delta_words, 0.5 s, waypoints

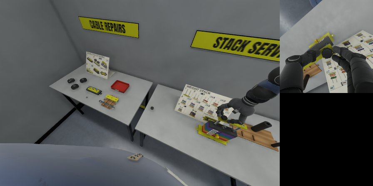R 582 594 296, -1 100 0, -43 0 90, 36, tips 0 -30 177, 15 28 178, -15 29 178. Base. Camera 882, 0 75 66, 100 1 0

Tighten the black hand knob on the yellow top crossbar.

R away 2 ccw 53 open 1t500500500i500500500m500500500 B500500500
